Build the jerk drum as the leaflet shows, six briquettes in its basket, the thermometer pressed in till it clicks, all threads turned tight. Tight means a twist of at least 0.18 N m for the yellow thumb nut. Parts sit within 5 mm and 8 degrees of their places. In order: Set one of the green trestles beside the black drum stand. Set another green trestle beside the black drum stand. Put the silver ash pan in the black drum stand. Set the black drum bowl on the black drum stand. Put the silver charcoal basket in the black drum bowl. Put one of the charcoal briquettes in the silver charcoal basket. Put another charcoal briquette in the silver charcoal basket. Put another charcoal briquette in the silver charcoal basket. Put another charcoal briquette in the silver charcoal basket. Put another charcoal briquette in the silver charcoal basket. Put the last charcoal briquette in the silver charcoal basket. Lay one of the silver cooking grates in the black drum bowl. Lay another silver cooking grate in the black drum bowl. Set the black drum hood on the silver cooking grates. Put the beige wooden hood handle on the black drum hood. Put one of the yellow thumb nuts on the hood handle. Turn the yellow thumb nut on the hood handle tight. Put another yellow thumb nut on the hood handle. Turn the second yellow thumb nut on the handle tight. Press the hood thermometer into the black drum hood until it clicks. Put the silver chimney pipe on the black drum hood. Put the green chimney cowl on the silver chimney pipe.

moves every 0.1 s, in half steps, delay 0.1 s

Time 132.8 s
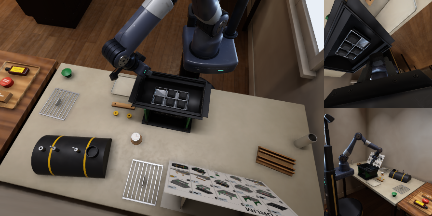C562 R487660376532585542422499562037e520565400

R551540488498462500500
R543542491498464500500
R531540492500464500500
R520540496500466500500
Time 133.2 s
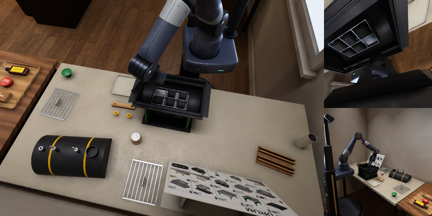C562 R499669373519585549407500537037e527564395

R510548499500476500500
R502552502500490500500
R498538500
R500518500
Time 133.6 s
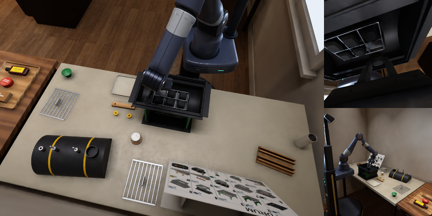C562 R501679372510585552402500520037e527568389

hold
hold
hold
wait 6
R498516502
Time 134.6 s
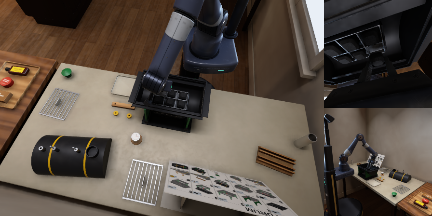C562 R501681372510585552402500520037e526569388

R498532502
R498536502500502500500
R500530502
R500522500
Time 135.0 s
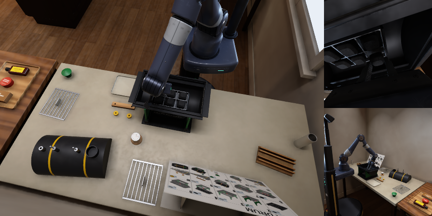C562 R501687372511585552402500520037e524572385

R500514500
hold
hold
hold
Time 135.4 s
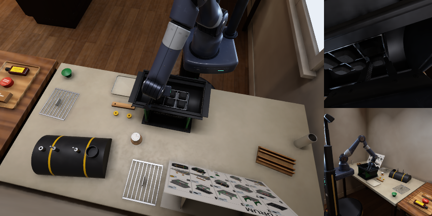C562 R501691372511585552402500521037e523574384

hold
R500500502500500500510
R500500502500500500507
hold
hold
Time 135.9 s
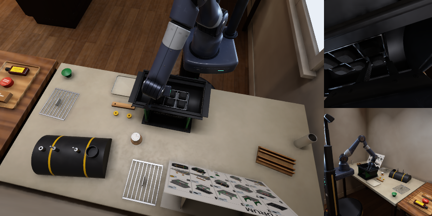C562 R501691372511585552402500521045e523574384

R502496500498500500500
R500482500496500500500
R500468500492500501500
R500462498482500504500
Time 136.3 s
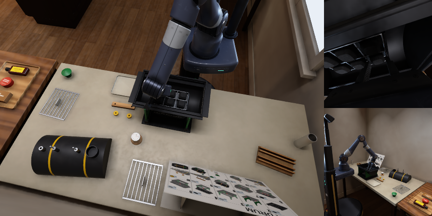C562 R501689372511585551402500521044e523572385

R500460496472500505500
R499460494468500506500
R499458492467500508500
R499458492467500508500
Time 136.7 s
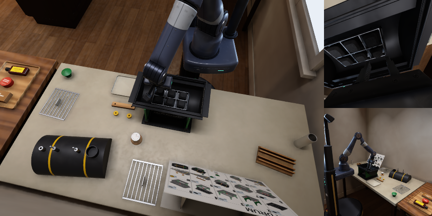C562 R500681371507594534402500521044e529563396

R499456494467500506500
R499460494470500506500
R497464494472500505500
R497474494480500504500
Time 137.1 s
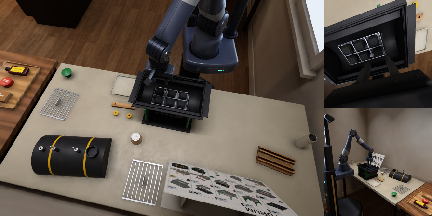C562 R500672369502599511402500520044e537555410

R500482496488500503500
R502492498494500501500
R500498500
hold
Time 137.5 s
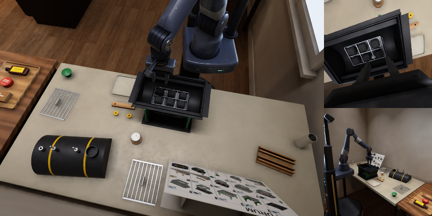C562 R500667368500600500402500520044e541552415

hold
hold
B500494500
B500485500
B500474500
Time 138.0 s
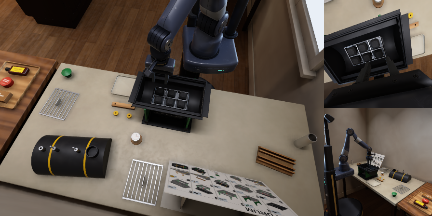C562 R500667368500600500402500521044e540552415

B500464500
B500455500
B499447500
B499441500
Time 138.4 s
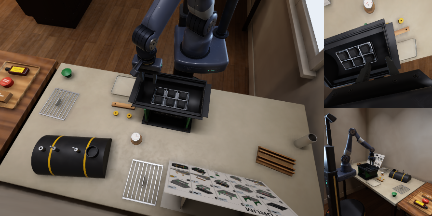C562 R485667369500600500402500521044e526552416

B500438500
B500435500
B499434500
B499435500
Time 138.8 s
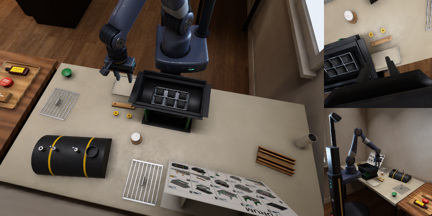C562 R457668370500600500402500521044e498552417

B500438499
B500442499
B500448500
B499457500
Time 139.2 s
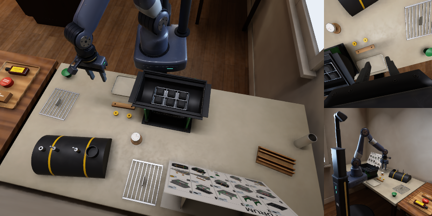C562 R429668371500600500402500521044e471552418

B499466500
B500476500
B500486500
hold
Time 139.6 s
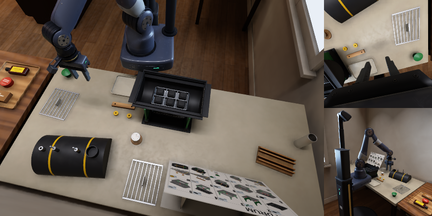C562 R413668371500600500402500521044e455552418

hold
hold
hold
hold
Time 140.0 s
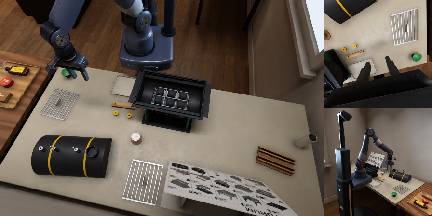C562 R413667371500600500402500521044e454552419

R514502480500500500480
R531504458
R547508438
R557510426
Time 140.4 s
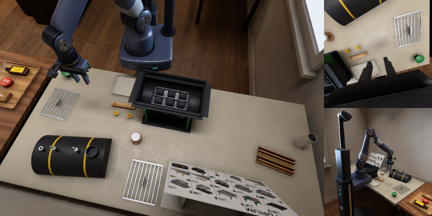C562 R417668365500600500402500521030e454553416

R562510418
R562510418
R560506418
R560504418
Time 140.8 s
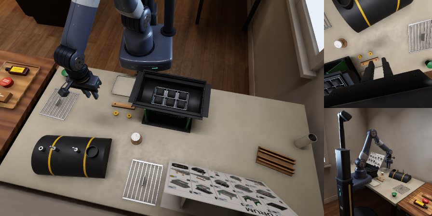C562 R432671345499600500402499521024e457556404

R560502416
R558500414
R556502416
R558506416
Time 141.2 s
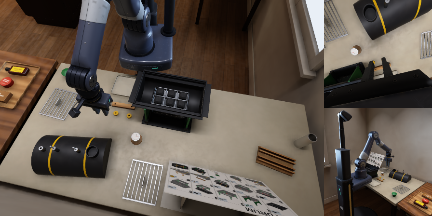C562 R444671328499600500402499521024e459560395

R558512416
R556518416
R556526418
R557530420
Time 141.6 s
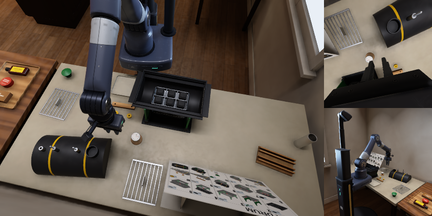C562 R456674310500600500402499521024e464568382

R555534421498498500500
R553538423
R553542425
R553544427
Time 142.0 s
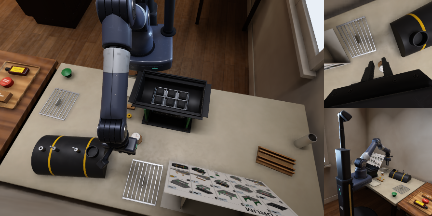C562 R469683292499600500402499520024e469582368

R554548429
R550550431
R543548440
R536544451
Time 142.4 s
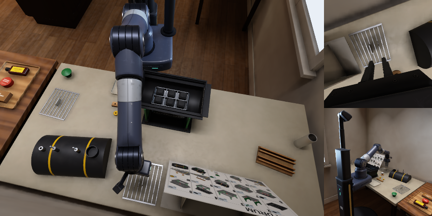C562 R480694276499600500402499520024e475601356

R522532469
R508520487
hold
R500500500
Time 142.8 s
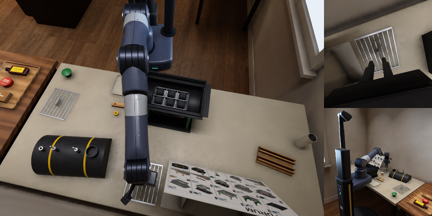C562 R485700270499600500402499520024e478615351

hold
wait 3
R498498502
R496496502
hold
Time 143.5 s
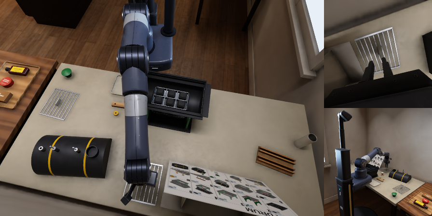C562 R485700270499600500402499520024e478615350

hold
hold
R497516504
R495536507502498498500
R495548507
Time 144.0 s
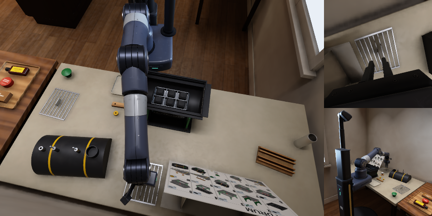C562 R484701270499600500402500520024e478615350

R497548504500500500500
R499546504
R500540502
R500526502
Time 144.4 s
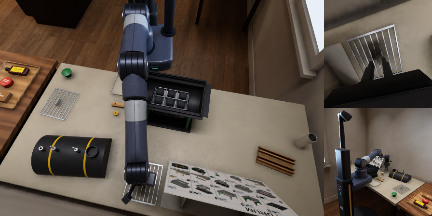C562 R484712271500600500402500519024e477621349

R500512502
R498502502
hold
hold
